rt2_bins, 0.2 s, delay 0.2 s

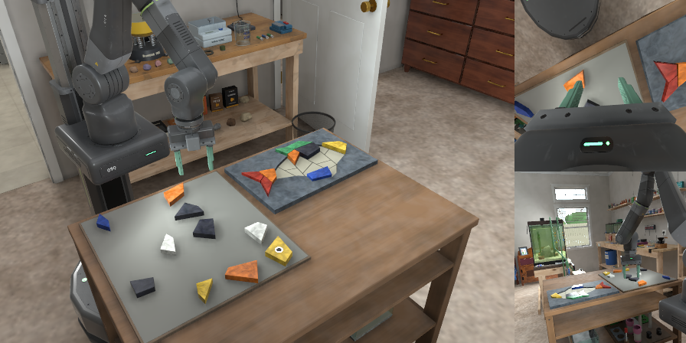R 434 60 74, 0 1 -100, 44 90 0, 67. Base. Camera 1300 -426 719, -65 52 -56, 64 77 -3

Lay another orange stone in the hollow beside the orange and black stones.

0 124 115 123 128 128 123 100 128 128 128
